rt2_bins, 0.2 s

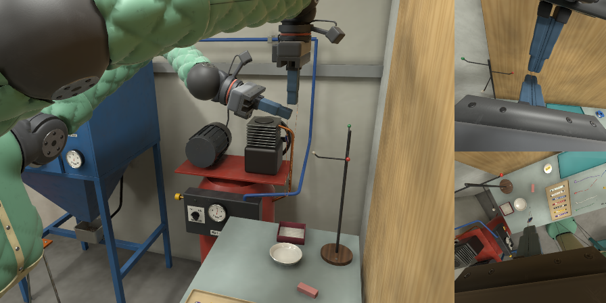R 721 359 1290, 0 0 -100, -9 -100 0, 0. L 707 361 1256, 95 -8 -29, -8 -100 0, 0. Camera 821 -388 1461, -30 88 -37, 95 31 -3

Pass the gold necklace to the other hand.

0 128 128 128 128 128 128 190 128 128 128 128 128 128 255
